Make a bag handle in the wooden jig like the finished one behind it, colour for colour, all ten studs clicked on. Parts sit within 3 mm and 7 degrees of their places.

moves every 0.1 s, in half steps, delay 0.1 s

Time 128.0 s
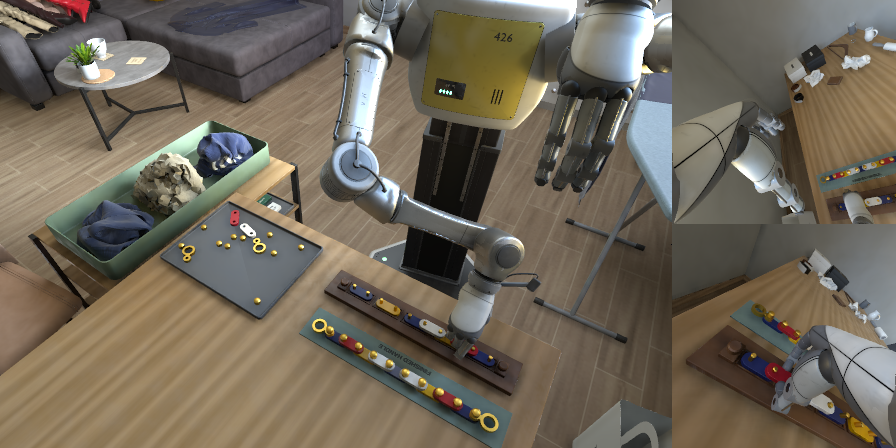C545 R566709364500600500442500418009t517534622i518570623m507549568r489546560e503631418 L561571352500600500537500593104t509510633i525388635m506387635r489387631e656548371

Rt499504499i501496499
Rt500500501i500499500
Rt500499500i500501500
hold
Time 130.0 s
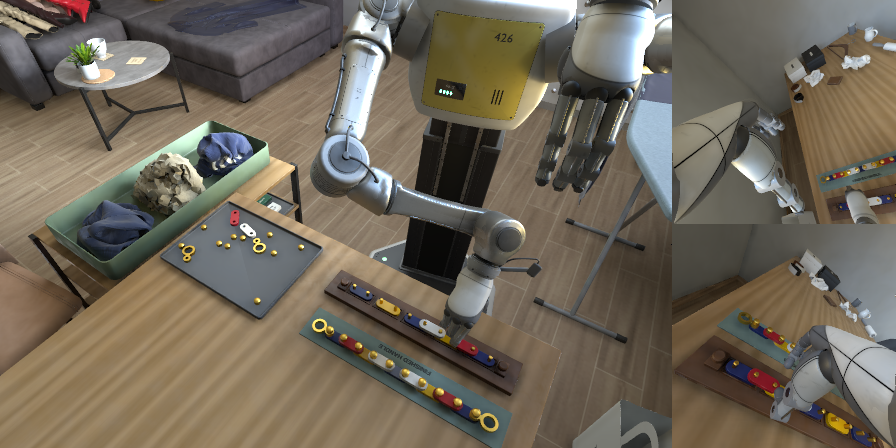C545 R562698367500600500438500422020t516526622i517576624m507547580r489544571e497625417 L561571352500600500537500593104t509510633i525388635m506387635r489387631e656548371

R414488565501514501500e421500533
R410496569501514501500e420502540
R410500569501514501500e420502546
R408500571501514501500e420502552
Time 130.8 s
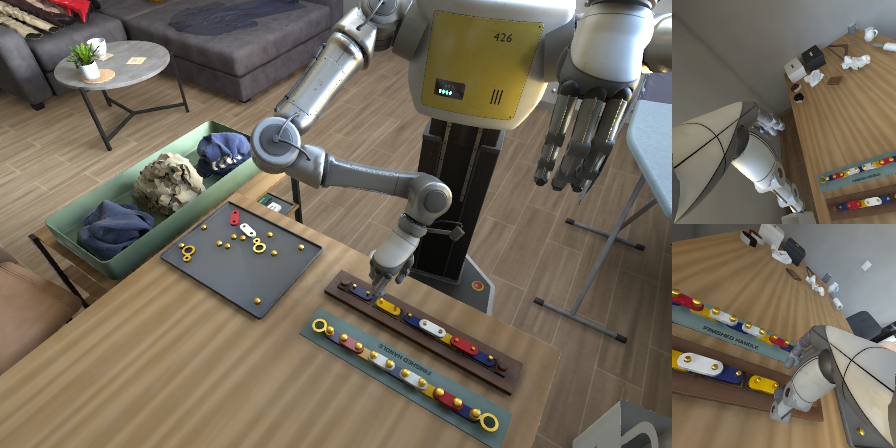C545 R525695394500600499423499436020t516526622i517576624m507547580r489544571e463625435 L561571353500600500537500593104t509510633i525388635m506387635r489387631e656548371

R410500569501514501500e428484573
R410500569501514501500e431478575
R410500569500514500500e434474581
R411500568500514500500e439470585
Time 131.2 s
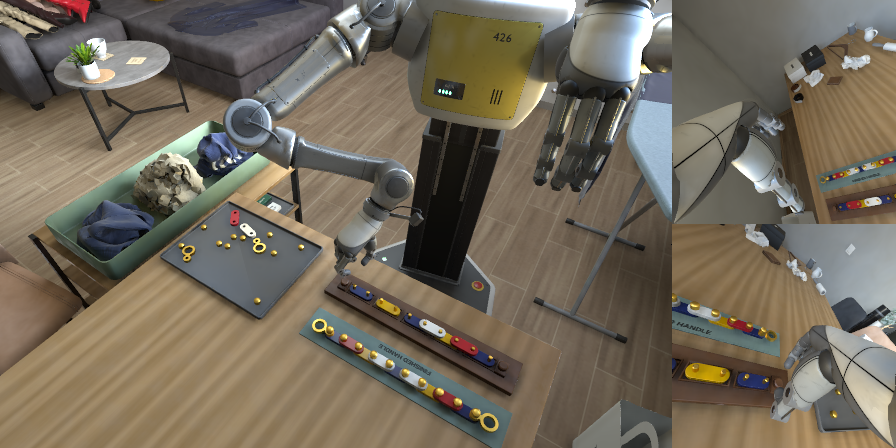C545 R506695408500600499417500444020t516526622i517576624m507547580r489544571e448622451 L561571353500600500537500593104t509510633i525388635m506387635r489387631e656548371

R411498568501514501500e444466587
R411498568501514501500e450462590
R411500568501514501500e452454591
R411500568500514500500e460452594
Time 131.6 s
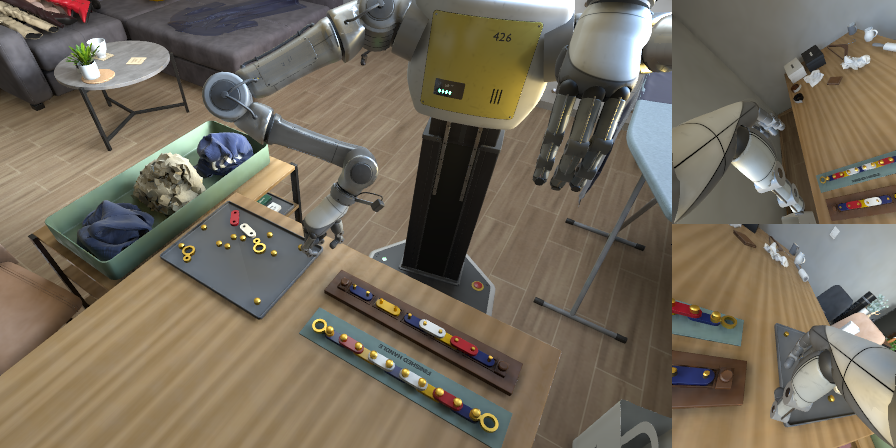C545 R486695423500600500412500453020t516526622i517576624m507547580r489544571e435615471 L561571353500600500537500593104t509510633i525388635m506387635r489387631e656548371

R411498568500514500500e467448595
R411498568500514500500e473444595
R411498568501514501500e481442586
R411498568501514501500e488442584
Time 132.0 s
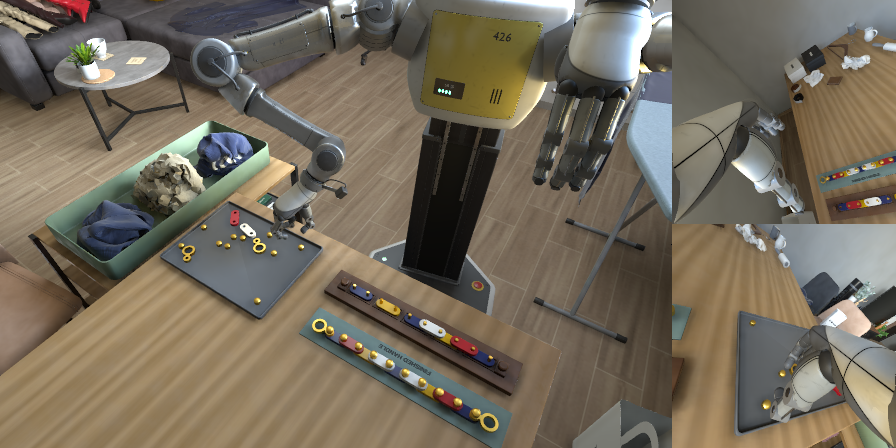C545 R467695437500600500407500462020t516526622i517576624m507547580r489544571e428604491 L561571353500600500537500593104t509510633i525388635m506387635r489387631e656548371

R411498568499514501500e494440581
R411498568499514501500
R411500568500514500500
R412500566500514500500
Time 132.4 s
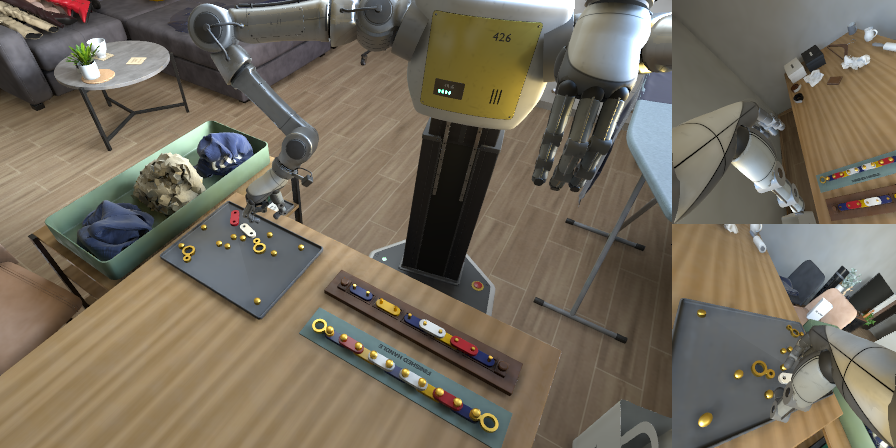C545 R448695451500600500404500472020t516526622i517576624m507547580r489544571e426591509 L561571353500600500537500593104t509510633i525388635m506387635r489387631e656548371

R418504563500514500500
R425508559501514501500
R436516550501514501500
R451524539499514501500
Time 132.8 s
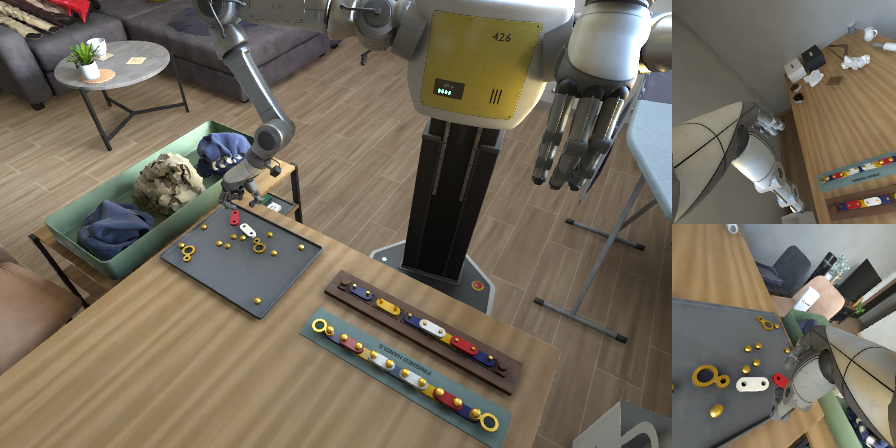C545 R430697464500600500402500482020t516526622i517576624m507547580r489544571e428581522 L561571353500600500537500593104t509510633i525388635m506387635r489387631e656548371

R467528527499512501500e498510493
R482526516500510500500
R493518507500506500500
R500508503
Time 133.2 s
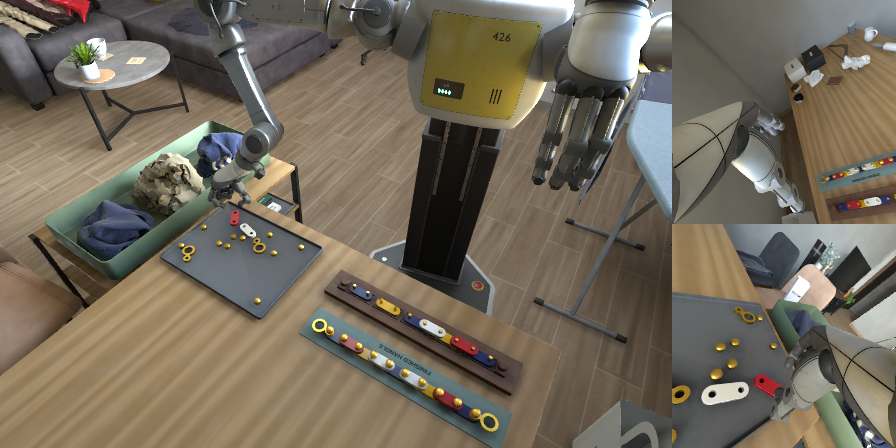C545 R421703470500600500400500491020t516526622i517576624m507547580r489544571e428582522 L561571353500600500537500593104t509510633i525388635m506387635r489387631e656548371

hold
hold
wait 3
R504498501
R506498500
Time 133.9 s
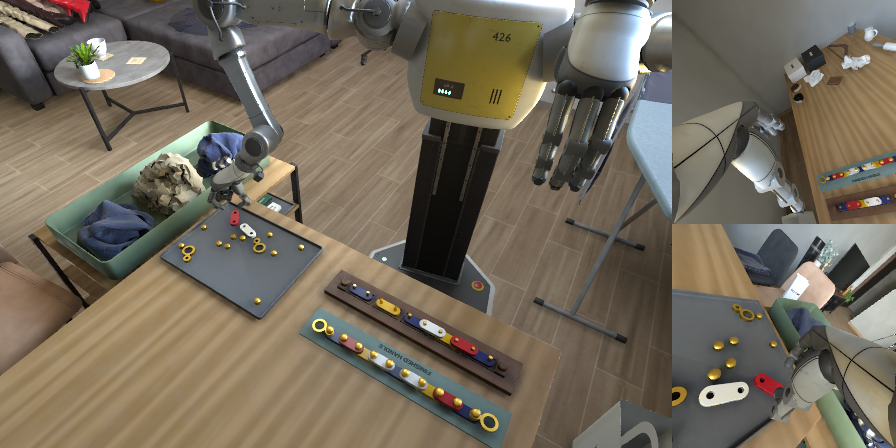C545 R421704471500600500400500492020t516526622i517576624m507547580r489544571e428583522 L561571353500600500537500593104t509510633i525388635m506387635r489387631e656548371

hold
hold
R501498501
R501500501
R503516503
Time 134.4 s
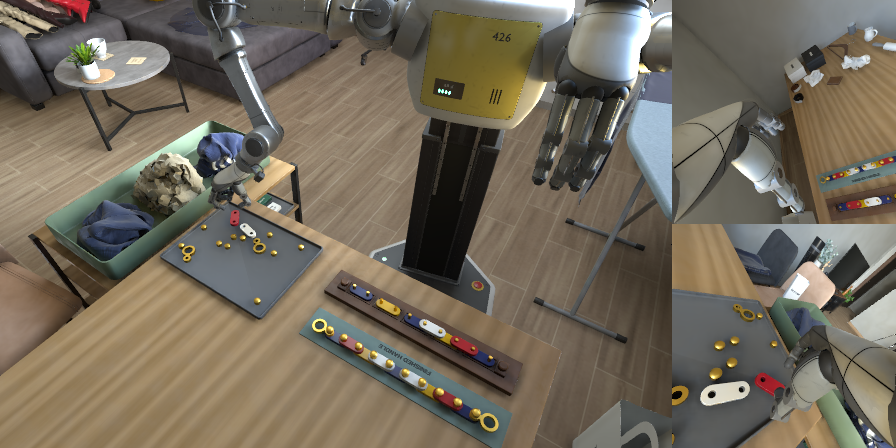C545 R421704471500600500400500492020t516526622i517576624m507547580r489544571e428583522 L561571353500600500537500593104t509510633i525388635m506387635r489387631e656548371

R503532503
R503536500
R503532500
R503524500
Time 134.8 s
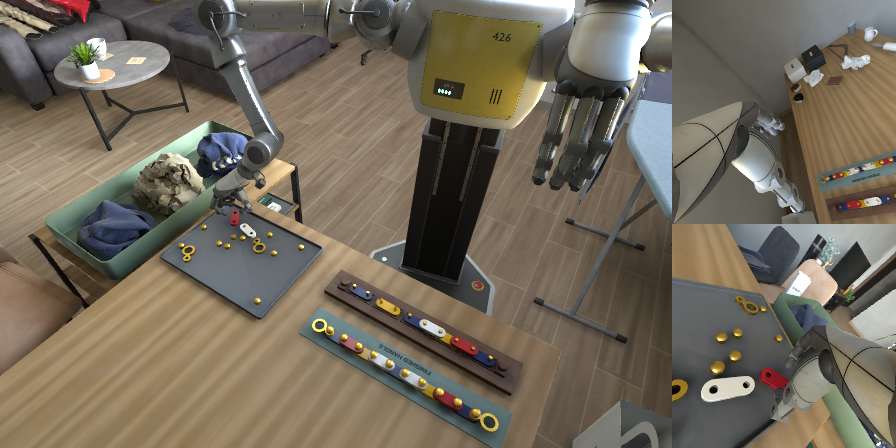C545 R422711471500600500400500492020t516526622i517576624m507547580r489544571e427588520 L561571353500600500537500593104t509510633i525388635m506387635r489387631e656548371

R501516501
R501508501
R501506501
hold
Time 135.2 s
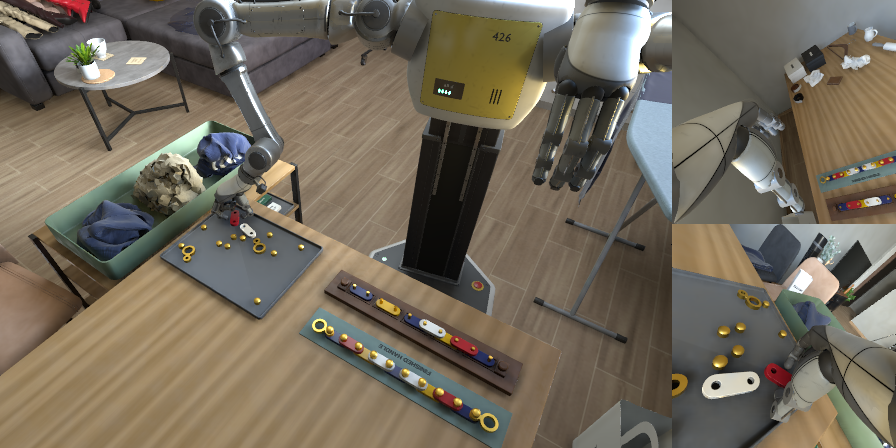C545 R421714471500600500400500492020t516526622i517576623m507547580r489544571e427591518 L561571353500600500537500593104t509510633i525388635m506387635r489387631e656548371

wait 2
Rt500503500i500497501
Rt501505500i501496501
hold
Rt501505500i501495500
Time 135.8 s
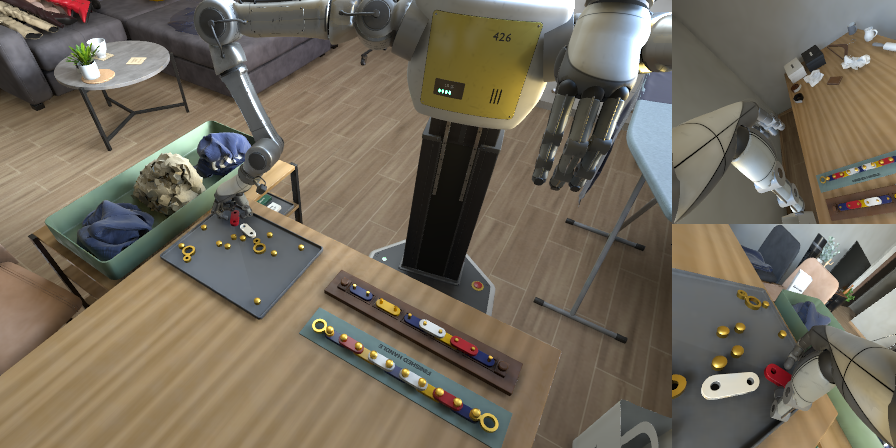C545 R421714471500600500400500492017t516528622i517574623m507547580r489544571e427592518 L561571353500600500537500593104t509510633i525388635m506387635r489387631e656548371

Rt501505500
Ri501495500
Rt501505500i500495500
Rt501505500
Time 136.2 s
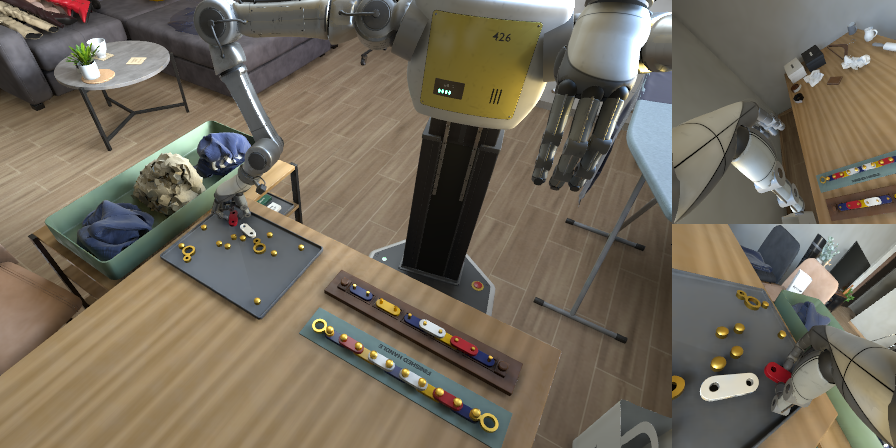C545 R421714471499600500400499492010t517533622i518573624m507547580r489544571e427592518 L561571353500600500537500593104t509510633i525388635m506387635r489387631e656548371

Rt500501499i500498499
Rt500503498i501495498m500500498r500500498
Rt500506498i501492497m500500496r500500497
Rt500507498i501491497r500500497
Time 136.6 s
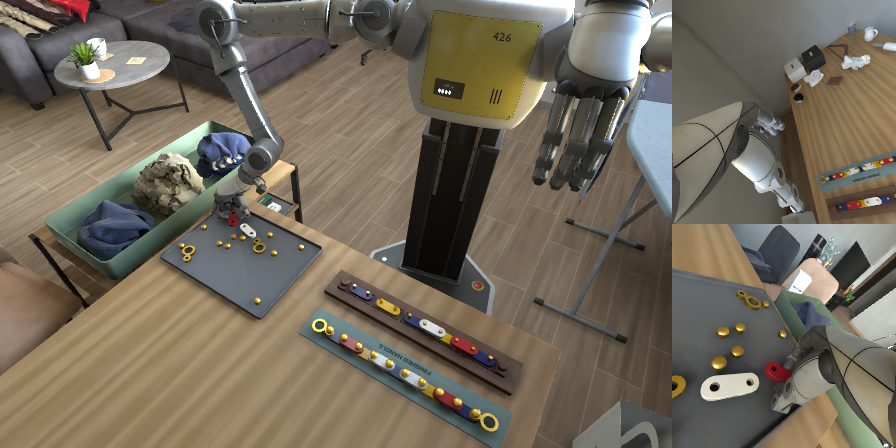C545 R421714471500600500400500492009t517535622i518572623m507547580r489544571e427592518 L561571353500600500537500593104t509510633i525388635m506387635r489387631e656548371

Rt500506498i501492498m500500497r500500497
Rt500506498m500500497r500500497
Rt500506498m500500497r500500497
Rt500506498m500500497r500500497
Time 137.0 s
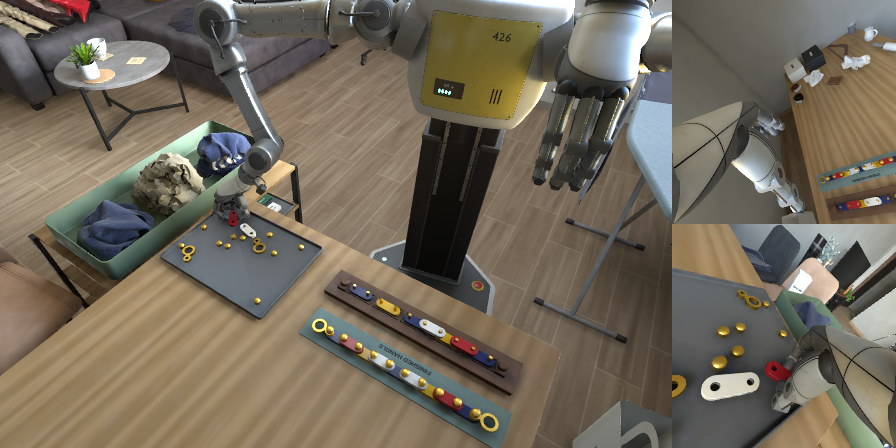C545 R421714471500600500400500492007t517536621i518572623m507547575r489544567e427592518 L561571353500600500537500593104t509510633i525388635m506387635r489387631e656548371

Rt500506499m500500497r500501497
Rt500506499m500500497r500501497
Rt500506498m500500497r500501497
Rt500506498m500500497
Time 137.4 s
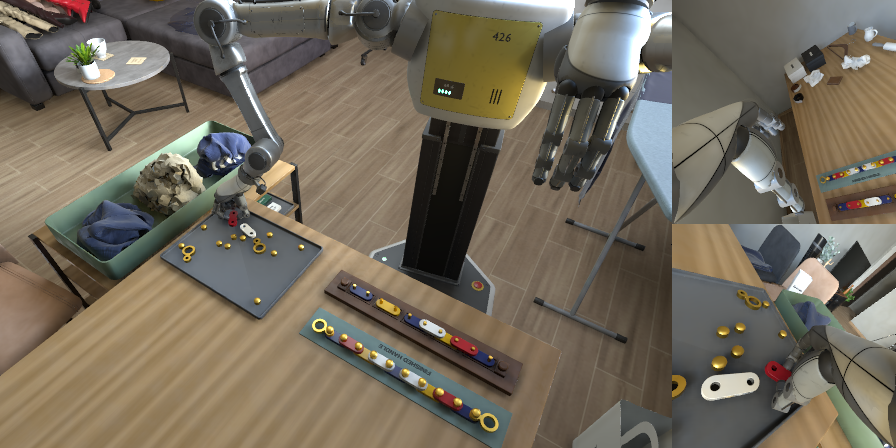C545 R421714471500600500400500492007t517536622i518572623m507547571r489545563e427592518 L561571353500600500537500593104t509510633i525388635m506387635r489387631e656548371

Rt500506498m500501498r500501498
Rt500506498m500501498
Rt499506498m500501499r500502499
R504498501t499506498
R504492501t499506498
